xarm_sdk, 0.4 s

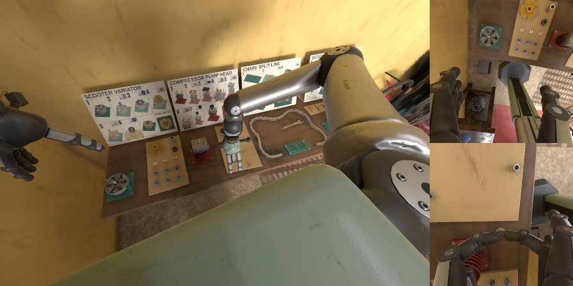R 404 -227 92, -6 0 -100, -99 11 6, 7, tips 0 -14 128, 23 80 144, 0 11 131, -23 81 144. L 415 249 422, 0 0 -100, 0 -100 0, 126, tips 0 76 145, 23 -74 147, 0 -74 147, -23 -74 147. Base. Head -23 57. Camera 119 -28 739, 50 -21 -84, -39 -92 0
right.set_servo_cartesian([404.0, -227.2, 91.6, 176.6, -0.3, -96.0])
right.set_gripper_position(48)
right.move_thumb(0.0, -14.1, 128.5)
right.move_index(23.0, 80.3, 143.9)
right.move_middle(0.0, 10.7, 130.6)
right.move_ring(-23.0, 81.3, 143.5)
left.set_servo_cartesian([414.6, 249.2, 421.7, 180.0, 0.2, 0.0])
left.set_gripper_position(850)
left.move_thumb(0.0, 75.7, 144.9)
left.move_index(23.0, -74.0, 146.6)
left.move_middle(0.0, -74.0, 146.6)
left.move_ring(-23.0, -74.0, 146.6)
base.move(0.0, 0.0, 0.0)
head.move(-22.9, 56.9)

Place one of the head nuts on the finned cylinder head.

right.set_servo_cartesian([457.5, -171.6, 134.5, 176.4, -0.7, -85.6])
right.set_gripper_position(0)
right.move_thumb(0.0, -10.3, 126.3)
right.move_index(23.0, 78.2, 145.0)
right.move_middle(0.0, 5.4, 128.1)
right.move_ring(-23.0, 77.8, 145.3)
left.set_servo_cartesian([415.0, 249.8, 421.4, 179.9, 0.3, 0.0])
base.move(0.0, -0.1, 0.0)
